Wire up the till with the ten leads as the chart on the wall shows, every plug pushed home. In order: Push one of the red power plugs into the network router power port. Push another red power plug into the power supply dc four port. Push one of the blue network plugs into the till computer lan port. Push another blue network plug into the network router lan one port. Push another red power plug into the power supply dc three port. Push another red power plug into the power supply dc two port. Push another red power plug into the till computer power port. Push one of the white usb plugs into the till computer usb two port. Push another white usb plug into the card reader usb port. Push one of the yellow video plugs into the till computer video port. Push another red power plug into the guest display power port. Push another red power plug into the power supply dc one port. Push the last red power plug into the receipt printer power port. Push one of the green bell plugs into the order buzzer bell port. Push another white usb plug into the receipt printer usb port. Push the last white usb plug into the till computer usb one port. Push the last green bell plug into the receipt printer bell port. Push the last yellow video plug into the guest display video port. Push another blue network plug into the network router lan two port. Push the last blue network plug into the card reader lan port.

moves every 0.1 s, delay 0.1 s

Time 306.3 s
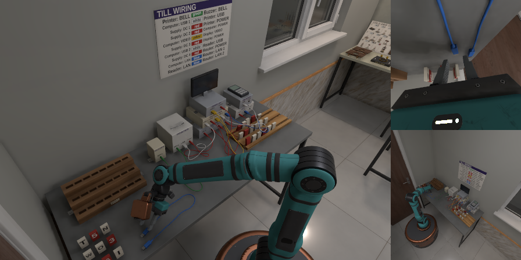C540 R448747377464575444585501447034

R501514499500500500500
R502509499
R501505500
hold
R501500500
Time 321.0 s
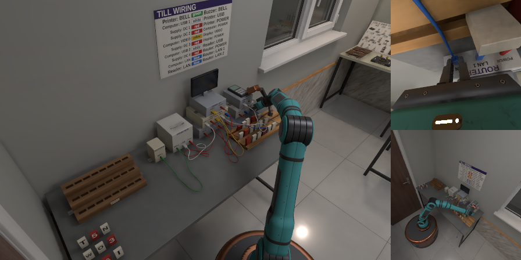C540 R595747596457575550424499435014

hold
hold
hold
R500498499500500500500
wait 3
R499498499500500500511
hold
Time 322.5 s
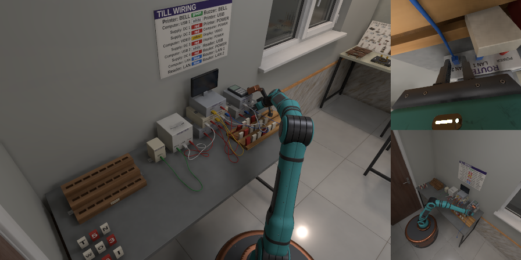C540 R596746595456574552423499436026

R536454468
R547449458499503502500
R555450451496508505500
R560457447491516512500
R562465444486523517500
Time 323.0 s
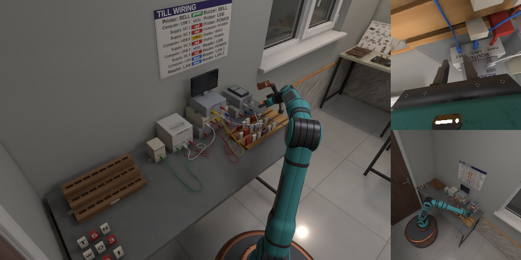C540 R611730583456573553421496439034

R562474444483529522500
R560480445481532524500
R557488446481533525500
R555493448480533525500
R553498449480533526500
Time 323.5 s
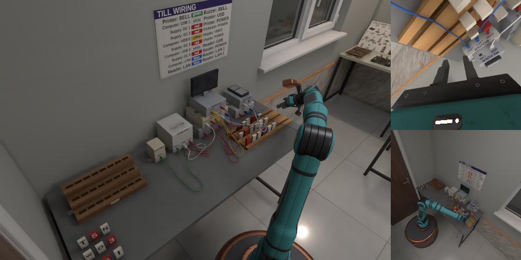C540 R634721563455572553411462476034

R551502450480533526500
R549506452480534526500
R547510453480533526500
R544513454479533526500
R542516455479533526500
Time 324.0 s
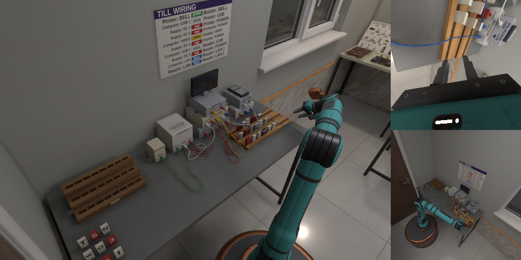C540 R654723545454570555430434526034

R540520456479533526500
R538522457479533526500
R537526458479532526500
R535528460479532527500
R532531461480532527500
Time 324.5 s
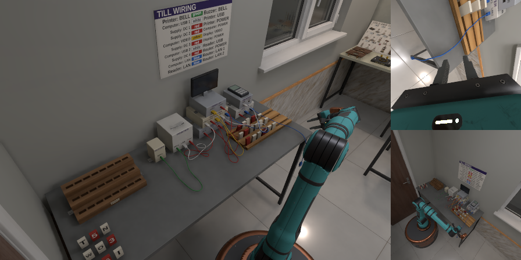C540 R669731529454569555475430567034

R529534463480532527500
R526537465479531526500
R524540468479531527500
R521544470479531527500
R518548473479531527500
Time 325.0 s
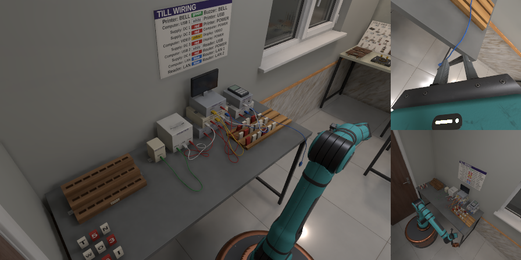C540 R680745516452567556529451582034

R514554477479531527500
R510561482479530526500
R503570489482526523500
R496576498485521519500
R489575507490513512500
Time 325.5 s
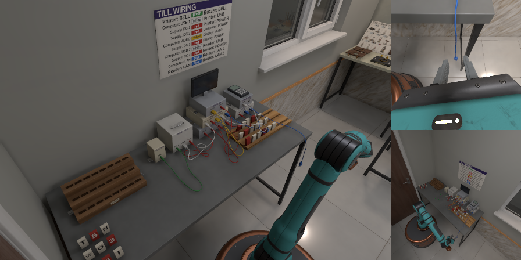C540 R684767509452566558570490570034

R485566514
R484550515498503502500
R486533514
R491518509
hold
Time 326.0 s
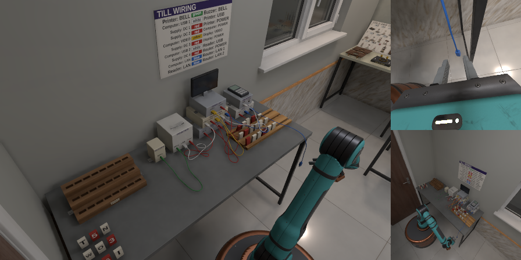C540 R679789514451566557577500564034

R497502501
hold
R499499499
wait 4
R498502501500501500500
R497506503500504500500
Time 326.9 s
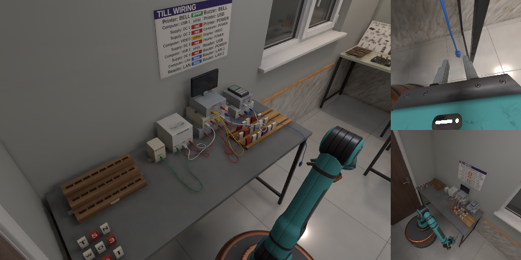C540 R679790514452566558577500564034

R494512506500510500500
R492516508501516500500
R491518509501520499500
R491519510501521499500
R491519511501518499500
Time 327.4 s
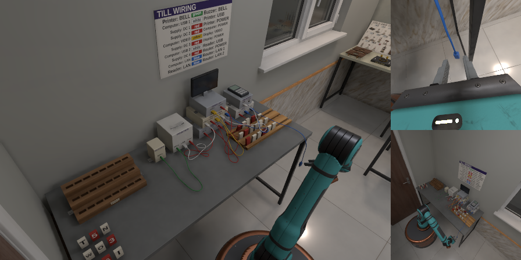C540 R676796517461566565586500551034

R491519512500513500500
R492517512500508500500
R493514511
R495510509
R497506506
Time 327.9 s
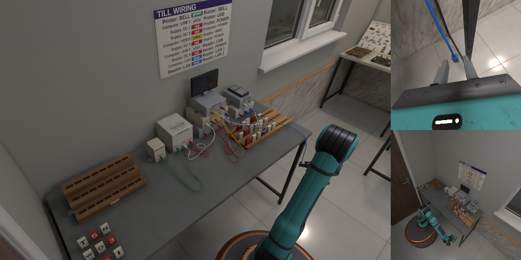C540 R673803522471566570592500539034

R498503503
hold
hold
hold
R500498500500500500466
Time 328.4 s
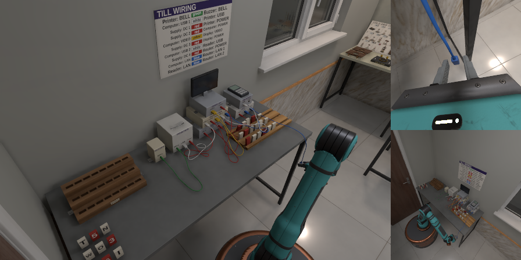C540 R673804523472566570592499538034

hold
hold
hold
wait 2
R501489498
R502478497
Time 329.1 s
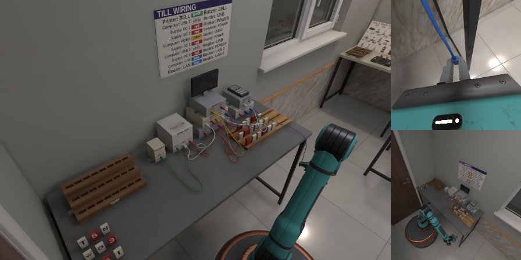C540 R673804524471566570592500538014

R505458496
R508443496
R511431498
R511425500
R512422503
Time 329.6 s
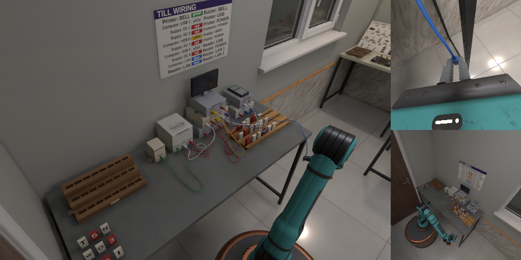C540 R676784523472566570592499538014

R511421505
R510420509501499499500
R508420512501498498500
R506422517503493493500
R504423520505487488500
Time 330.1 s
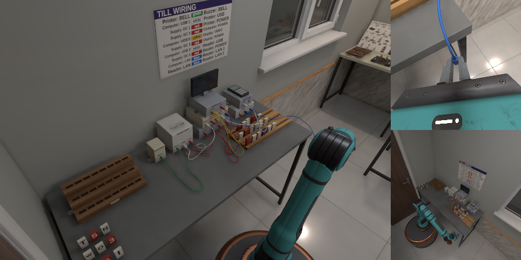C540 R679758526472566570592498539014

R502427524507480482500
R499431526509476478500
R495439528510473476500
R492446529511472475500
R490454528511472474500
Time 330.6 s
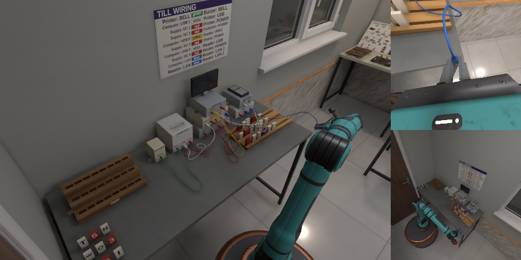C540 R679730537469567567571469563014

R488460527511472475500
R486465527511472475500
R484470526511472475500
R482474526512471475500
R481477526512471475500
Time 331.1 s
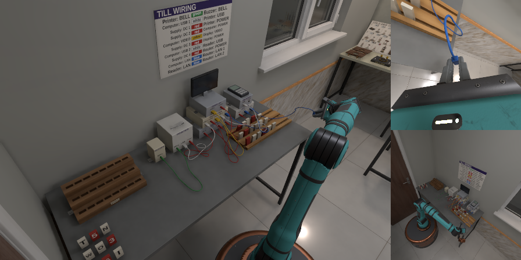C540 R675719546467568565534444576014

R480480525512471476500
R478483525512471476500
R476486523512471477500
R474488523512471477500
R473490522512471477500
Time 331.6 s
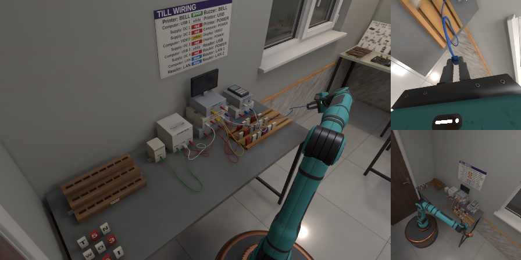C540 R667712556464569563485430569014

R472492522513471477500
R471494521513471477500
R470497521513471477500
R468498520513471477500
R466500519514471478500
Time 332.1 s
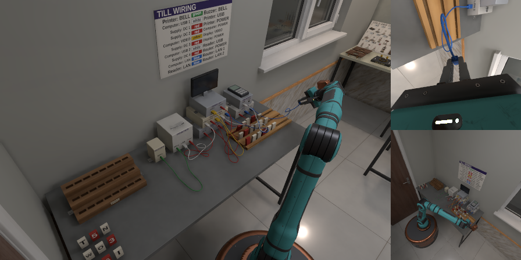C540 R655710565462571560437433540014

R465501518514470478500
R464503517514470478500
R462505517514470478500
R461507516514470479500
R459509515514470479500
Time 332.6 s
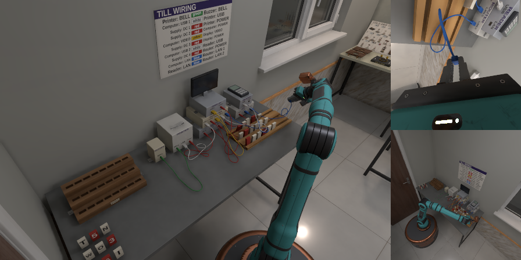C540 R641712572460571557412452498014

R458511514514470479500
R456513513514470479500
R453514512515470480500
R450517512515469480500
R445519512515470481500
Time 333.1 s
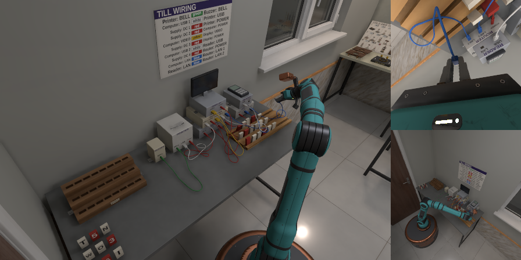C540 R625718578457572555412481456014

R440522512512476484500
R435524512508483489500
R436523513505490494500
R442520514
R455514514
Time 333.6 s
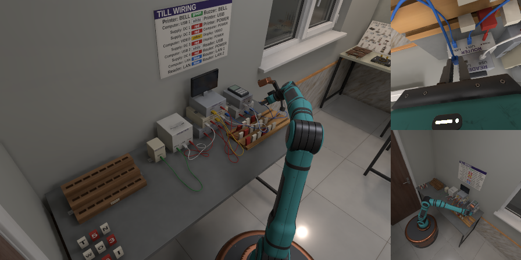C540 R602727583456573553423500436014

R469508512
R482503508
hold
hold
hold
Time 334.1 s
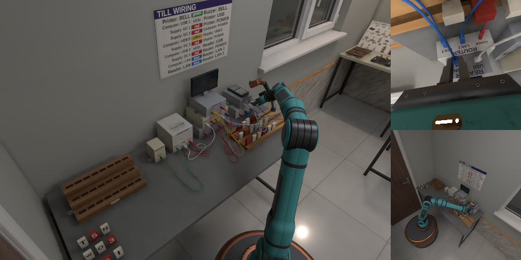C540 R594729586456572553424500435014

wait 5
R499498500
R499499502499501499500
R498499504498501498500
R497499505
R496498505499500499500
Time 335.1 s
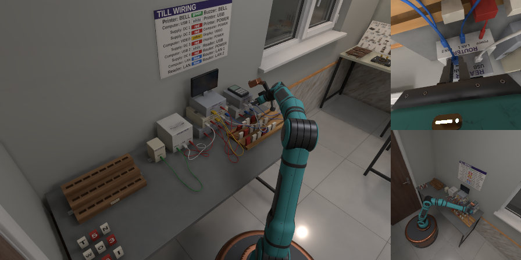C540 R593730587457574552423500436014

R496498505
R495498505
R495498505
R494498505
R495498505
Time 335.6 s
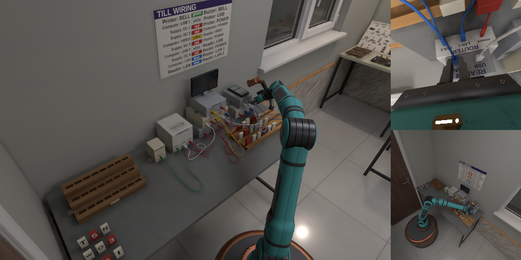C540 R592730590457574551423500436014

R494498506
R494498506
R494498507
R493498507
R492498509
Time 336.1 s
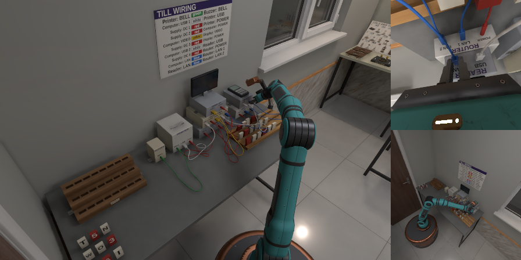C540 R591729591457575550424500436014

R492498509
R493498508
hold
R499499499501500501500
R500499499502500501500
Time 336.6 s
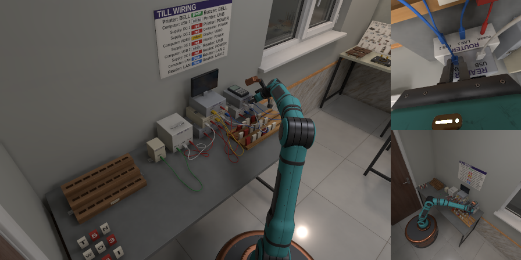C540 R590729592458576549424499435014

hold
hold
hold
hold
R500498499500500500500
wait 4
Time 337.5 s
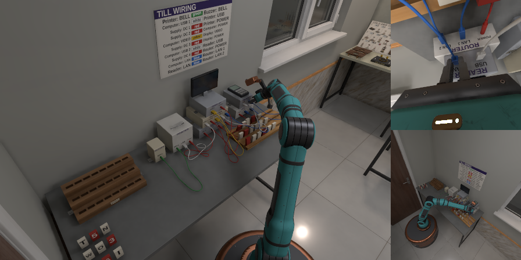C540 R590729592457575550424499435014

hold
hold
hold
R500498498500500500511
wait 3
R500497498
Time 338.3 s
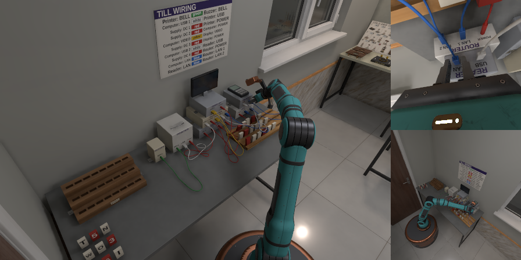C540 R590729591457575550424499435025

R503492494502501500500
R506484487502501500515
R502473473501501499500
R494464459498500498500
R479459446496500497500
R467458437495500496500
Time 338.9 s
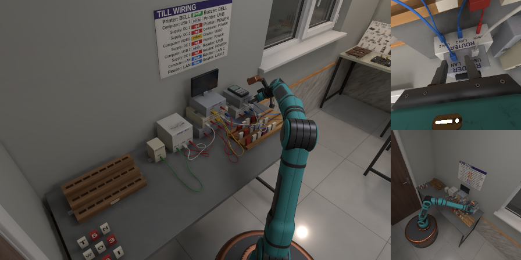C540 R591724586458575551423500436040

R457459433494500495500
R452460432494500495500
R450461432494500495500
R449462432494500495500
R449462432494500495500
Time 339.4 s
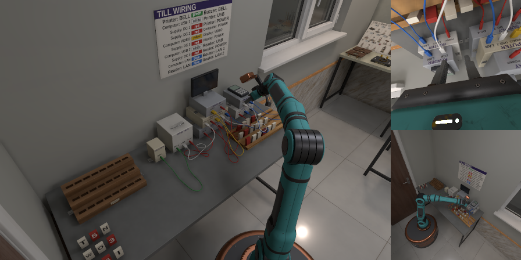C540 R575707559463581545423500436040

R448462431493500495540
R449461431493500495540
R452460432493500495540
R460461437494500495527
R470464445494500496500
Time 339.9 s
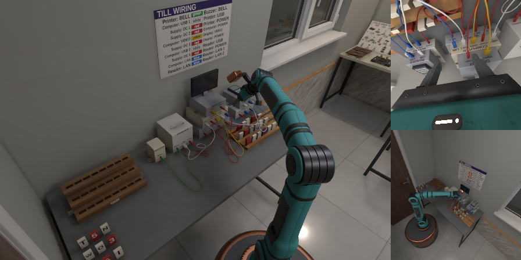C540 R556693534469587538423501436090

R482471460
R491480474497500498500
R497488486498500499500
hold
hold
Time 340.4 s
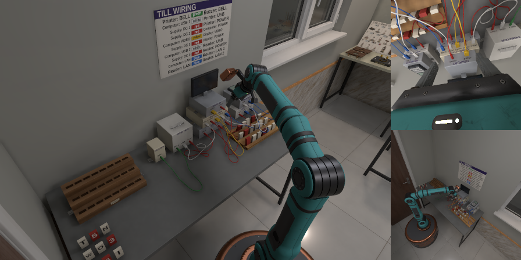C540 R550684521472590535423501437090

hold
hold
hold
hold
hold
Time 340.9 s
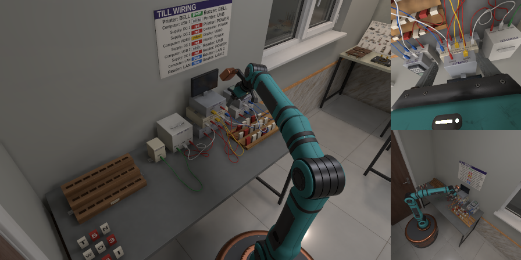C540 R550684521472590534423500437090

hold
hold
hold
hold
hold
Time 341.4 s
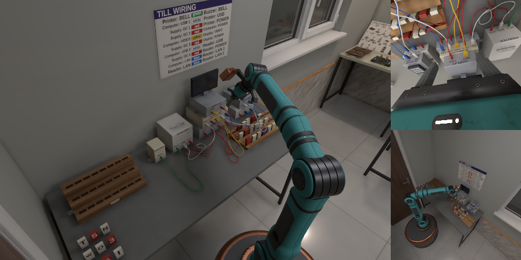C540 R550684521472590534423500437090

done
